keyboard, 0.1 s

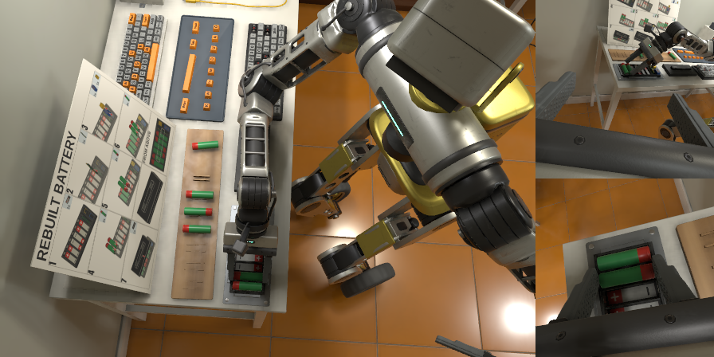R 3 1026 179, -4 77 -64, -100 0 7, 64. L 309 821 -22, -87 29 41, 41 -4 91, 110. Base. Camera 1059, 4 93 37, 100 -4 0

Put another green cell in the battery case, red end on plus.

R> z15
